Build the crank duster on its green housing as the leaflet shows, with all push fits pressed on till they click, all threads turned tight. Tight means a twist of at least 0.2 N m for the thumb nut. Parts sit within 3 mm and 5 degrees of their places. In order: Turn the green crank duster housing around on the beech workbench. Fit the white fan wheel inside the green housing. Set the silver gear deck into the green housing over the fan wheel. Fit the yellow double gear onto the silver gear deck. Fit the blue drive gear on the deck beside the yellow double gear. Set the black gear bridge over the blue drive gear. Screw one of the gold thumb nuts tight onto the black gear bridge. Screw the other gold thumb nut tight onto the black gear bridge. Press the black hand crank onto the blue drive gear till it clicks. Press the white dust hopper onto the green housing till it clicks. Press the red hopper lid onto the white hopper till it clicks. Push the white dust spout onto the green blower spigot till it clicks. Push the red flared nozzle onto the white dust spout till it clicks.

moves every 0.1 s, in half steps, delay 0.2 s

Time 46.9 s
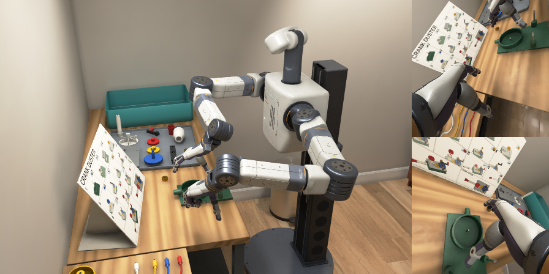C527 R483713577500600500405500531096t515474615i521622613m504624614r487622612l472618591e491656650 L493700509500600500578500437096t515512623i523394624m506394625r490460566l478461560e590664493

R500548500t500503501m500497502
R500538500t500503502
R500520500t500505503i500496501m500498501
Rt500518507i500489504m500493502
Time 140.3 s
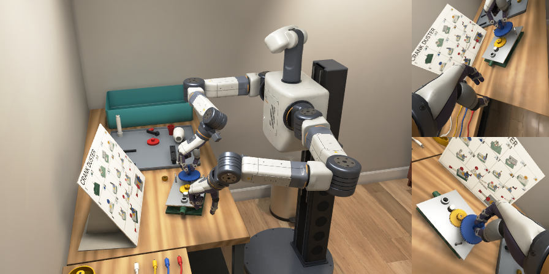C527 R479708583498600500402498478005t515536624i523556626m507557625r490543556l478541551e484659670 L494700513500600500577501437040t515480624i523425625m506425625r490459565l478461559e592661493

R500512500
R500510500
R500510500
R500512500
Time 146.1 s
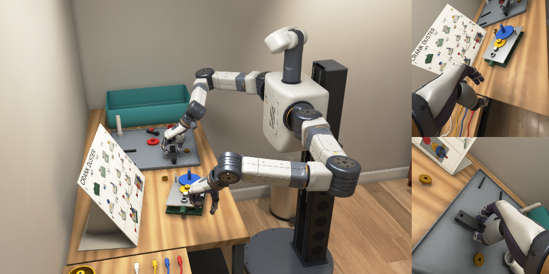C527 R458725651496600500401496488027t515527624i523570625m507569625r490540566l478539559e497670737 L494700513499600500577501437040t515480624i523425625m506425625r490459565l478461559e592661493

Rt500499500i500501500m499500500
Rt501508498i500498499m500498499r500500498l500500499
Rt502516495i499494498m500494497r500500497l500500497
Rt501518495i499492498m500492497
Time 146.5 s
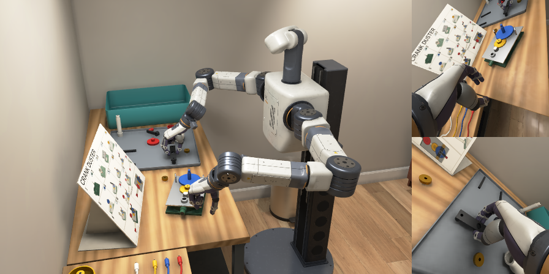C527 R458725651496600500401496488024t515528624i524568625m506567625r490540566l479539560e497670737 L494700513499600500577501437040t515480624i523425625m506425625r490459565l478461559e592661493

Ri499491498m499491497r500500497l501500497
Rr500500497
Rl501501498
Rr500500497l500500498
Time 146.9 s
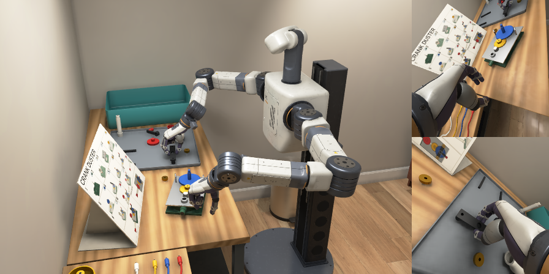C527 R457725651496600500401496488021t516530623i523567625m506566624r490540562l479539556e497670737 L494700513500600500577501437040t515480624i523425625m506425625r490459565l478461559e592661493

R499498499
R501484496500498500500r500501497l500500498
R504468490500494500500e496476496
R508454474500486500500
R513444457500476500500r500501498l500501498
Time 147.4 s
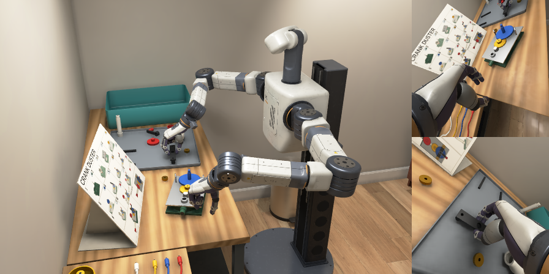C527 R458723650496600500401496487021t516530624i523567625m506566625r490540559l479540553e496667737 L494700513500600500577500437040t515480624i523425625m506425625r490459565l478461559e592661493

R519440444500468500500
R520440437500464500500
R520446437500464500500r499501499l500501499
R520456437500464500500
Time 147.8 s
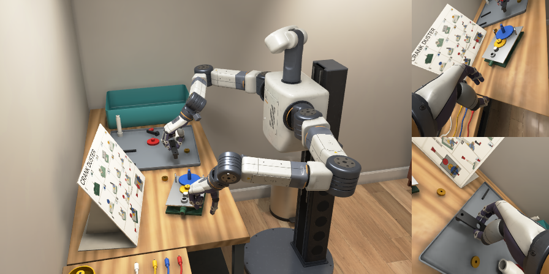C527 R461711641496600499405496468021t516530624i523566625m506566625r490541557l478541551e493662732 L494700513500600500577500437040t515480624i523425625m506425625r490459565l478461559e592661493

R520462437500464500500e483478465
R520468437500464500500e483480462
R519472436499464499500e485484467
R520478437499464499500
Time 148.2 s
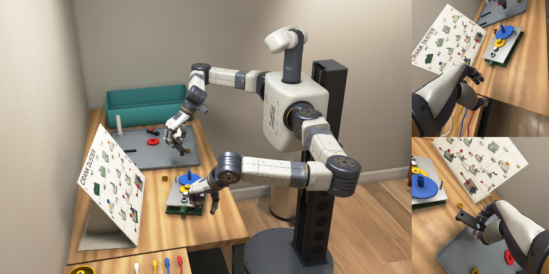C527 R465702627496600499417496444021t516530624i523566625m506566625r490542556l478542551e489657724 L494700513500600500577500437040t515480624i523425625m506425625r490459565l478461559e592661493

R520480437499464501500
R519480436499464501500
R520484437500464500500
R520488437499464499500
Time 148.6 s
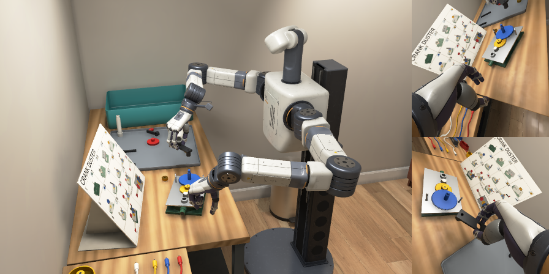C527 R469697613497600497435496424021t515530624i523566625m506566625r490542556l478542551e486656715 L494700513500600500577500437040t515480624i523425625m506425625r490459565l478461559e592661493

R520494437499464499500
R520500437500464500500
R519508436499464501500e491504448
R519518438497466500500
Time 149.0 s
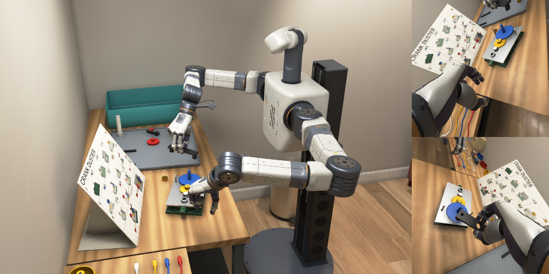C527 R474695599498600497458496409021t515530624i523566625m506566625r490542556l478542551e483656704 L494700513500600500577500437040t515480624i523425625m506425625r490459565l478461559e592661493

R518526443500468500500
R515532451500474500500
R510532469500482500500
R505524486
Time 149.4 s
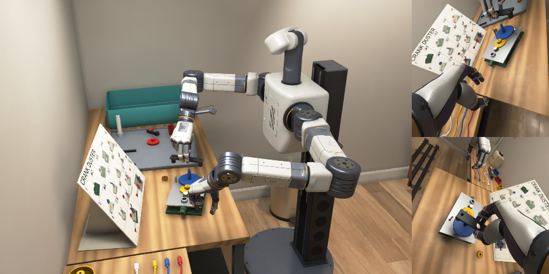C527 R477699586499600496481496402021t515530624i523566625m506566625r490542556l478542551e482660693 L494700513499600500577501437040t515480624i523425625m506425625r490459565l478461559e592662493

R501514496497498500500
R500508500
hold
R500502500
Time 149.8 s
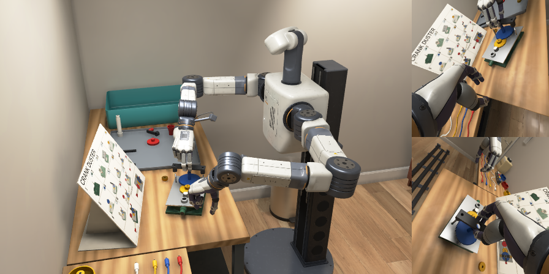C527 R478704583499600495487495401021t515530624i523566625m506566625r490542556l478542551e482663692 L494700513499600500577501437040t515480624i523425625m506425625r490459565l478461559e592662493

hold
hold
hold
R501500501500498500500
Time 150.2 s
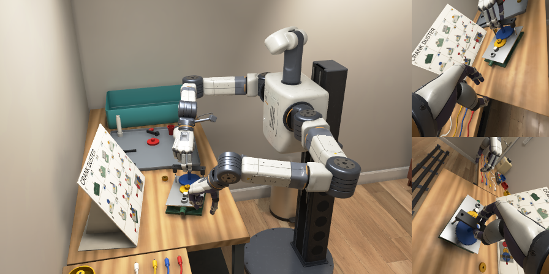C527 R478704583499600495487495401021t515530624i523566625m506566625r490542556l478542551e482663692 L494700513500600500577501437040t515480624i523425625m506425625r490459565l478461559e592662493

R501502501501496499500
R500504503501496499500
R499506501501496499500
R499508501
R501510501
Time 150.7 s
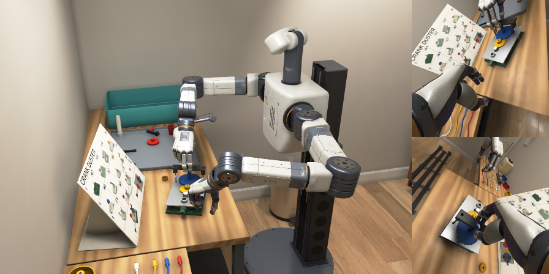C527 R478705584500600496489496401021t515530624i523566625m506566625r490542556l478542551e482664692 L494700513500600500577501437040t515480624i523425625m506425625r490459565l478461559e592662493

R503512500
R500510500
R500510500
R500512500
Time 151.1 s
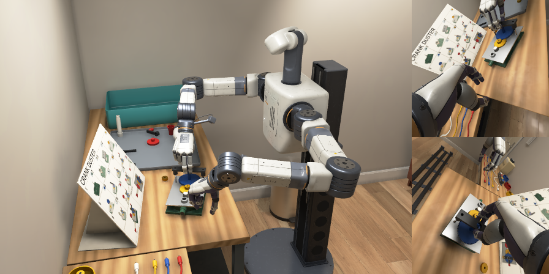C527 R479707584500600496490496401021t515530624i523566625m506566625r490542556l478542551e482665692 L494700513499600500577501437040t515480624i523425625m506425625r490459565l478461559e592662493

R500512500
R500510500
R500510500
R500512500
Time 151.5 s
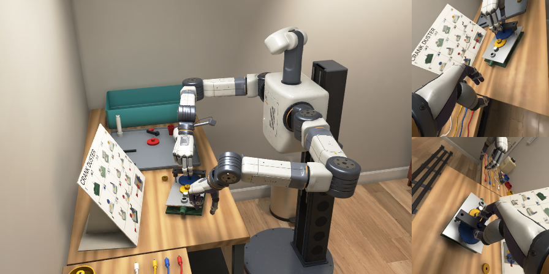C527 R479710584500600496490496401021t515530624i523566625m506566625r490542556l478542551e482666692 L494700513499600500577501437040t515480624i523425625m506425625r490459565l478461559e592662493

R500512500
R500512500
R500512500t500517495m500492498r500501500
R500512500
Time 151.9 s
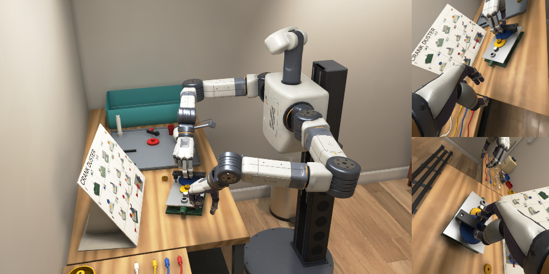C527 R479712584500600496490496401021t515530624i523566625m506566625r490542556l478542551e482668692 L494700513500600500577501437040t515480624i523425625m506425625r490459565l478461559e592662493

R500510500
R500510500
R500512500
R500512500
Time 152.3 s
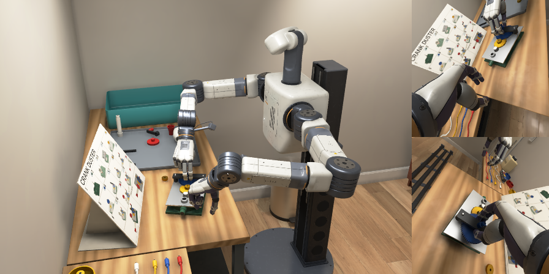C527 R478714584500600496490496401021t515531624i523567625m506566625r490543556l478542551e482669692 L494700513500600500577501437040t515480624i523425625m506425625r490459565l478461559e592662493

R500500500
hold
hold
hold
